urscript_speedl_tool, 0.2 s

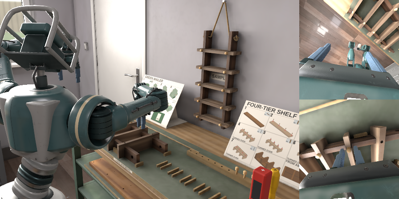R -45 542 1340, 1 100 1, 61 0 -79, 28. L -420 287 1355, 0 100 0, 88 0 -47, 110. Base. Camera 643, 0 28 96, 100 0 0

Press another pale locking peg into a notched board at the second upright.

speedl(in_tool([0.005, 0.042, -0.072, 0.00, 0.00, 0.00]), a=5) # right
rq_move(189) # right
speedl(in_tool([0.000, 0.000, 0.000, 0.00, 0.00, 0.00]), a=5) # left
rq_move(0) # left
set_base([0.000, 0.000, 0.00])
